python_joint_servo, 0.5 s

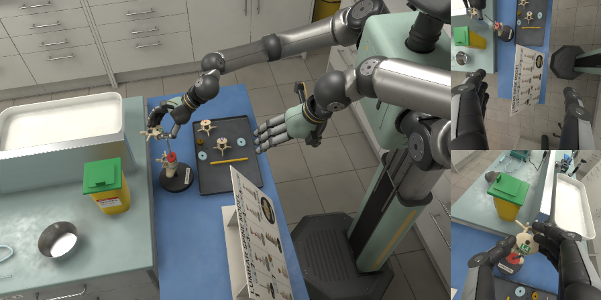R joints 51 29 -45 91 -49 -58 157, 754 -140 314, 76 6 -64, 34 -89 31, 28, tips 0 -25 145, 23 19 146, 0 21 146, -23 27 147. L joints 1 142 34 138 -34 38 -172, 394 147 541, 25 -26 -93, -97 -4 -25, 126, tips 0 76 145, 23 -74 147, 0 -74 147, -23 -74 147. Torso joints 934. Base. Camera 572 718 1274, -3 -61 -79, -99 10 -4
right.servo_j([0.896, 0.507, -0.778, 1.595, -0.864, -1.015, 2.735])
right.gripper.move(0.028)
right.move_thumb(0.000, -0.025, 0.145)
right.move_index(0.023, 0.019, 0.146)
right.move_middle(0.000, 0.021, 0.146)
right.move_ring(-0.023, 0.027, 0.147)
left.servo_j([0.011, 2.479, 0.602, 2.402, -0.599, 0.656, -3.008])
left.gripper.move(0.126)
left.move_thumb(0.000, 0.076, 0.145)
left.move_index(0.023, -0.074, 0.147)
left.move_middle(0.000, -0.074, 0.147)
left.move_ring(-0.023, -0.074, 0.147)
torso.move(0.934)
base.move(0.000, 0.000, 0.000)

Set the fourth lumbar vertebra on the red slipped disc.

right.servo_j([0.792, 0.555, -0.779, 1.703, -0.710, -1.037, 2.601])
right.gripper.move(0.013)
right.move_thumb(0.000, -0.020, 0.143)
right.move_index(0.023, 0.020, 0.146)
right.move_ring(-0.023, 0.018, 0.145)
left.servo_j([0.010, 2.480, 0.601, 2.400, -0.599, 0.656, -3.009])
